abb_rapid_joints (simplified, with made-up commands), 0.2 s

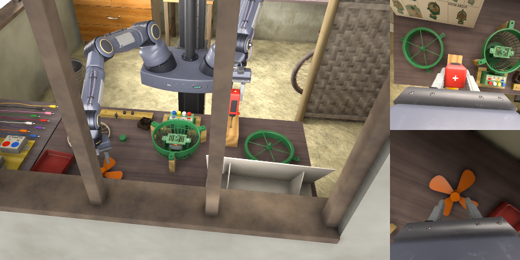R joints 15 71 20 42 -41 70 -25, 665 -280 75, 0 0 -100, 52 -86 0, 51. L joints -16 6 -14 126 -32 38 25, 389 233 240, 26 1 -97, 3 -100 0, 42. Torso joints 580. Base. Camera 1511 174 1085, -73 -7 -68, -10 99 1
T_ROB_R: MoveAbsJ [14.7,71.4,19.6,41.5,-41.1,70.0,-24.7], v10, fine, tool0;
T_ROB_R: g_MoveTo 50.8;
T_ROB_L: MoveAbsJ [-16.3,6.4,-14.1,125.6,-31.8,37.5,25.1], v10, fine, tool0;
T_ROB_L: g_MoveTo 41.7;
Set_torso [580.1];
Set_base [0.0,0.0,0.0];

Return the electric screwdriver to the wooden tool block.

T_ROB_R: MoveAbsJ [14.7,71.4,19.6,41.5,-41.1,70.0,-24.8], v10, fine, tool0;
T_ROB_L: MoveAbsJ [-15.4,9.2,-15.1,127.2,-33.7,32.8,26.6], v150, fine, tool0;
T_ROB_L: g_MoveTo 28.9;
Set_base [-0.2,0.0,0.0];
